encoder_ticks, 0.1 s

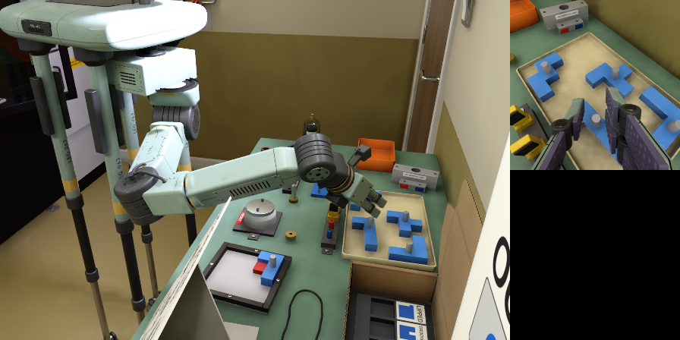R joints 64 84 -72 94 -64 72 -41, 792 -8 90, 25 70 -67, 94 -35 0, 24. Torso joints 601. Base. Camera 1022 -822 596, -49 74 -46, 84 54 -1
2781,3003,1233,3122,1324,2868,1579,24,601,0,0,2048

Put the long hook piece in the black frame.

2778,2999,1228,3122,1319,2864,1576,24,601,0,0,2048
